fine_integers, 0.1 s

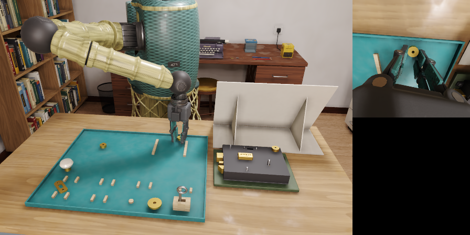R 556 -65 33, 0 0 -100, 55 84 0, 24. Base. Camera 1492 -305 641, -85 21 -48, 24 97 0
55577,-6465,3334,-8963,-30066,44,2437,0,0,0

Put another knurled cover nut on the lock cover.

56052,-6193,4511,-8502,-30197,39,19,-2,1,-4
